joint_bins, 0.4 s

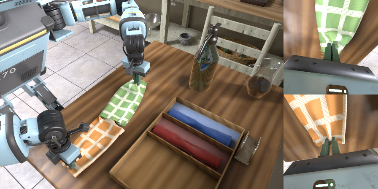R joints 122 27 -92 89 88 -87 -29, 564 -124 778, 0 -1 -100, 100 1 0, 10. L joints 134 58 -104 107 -88 86 145, 508 320 801, -1 5 -100, -99 -10 0, 2. Torso joints 283. Base. Camera 962 -245 1446, -43 56 -71, 80 60 0

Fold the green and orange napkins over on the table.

128 128 128 127 128 128 127 53 128 128 128 128 128 128 128 10 128 128 128 128
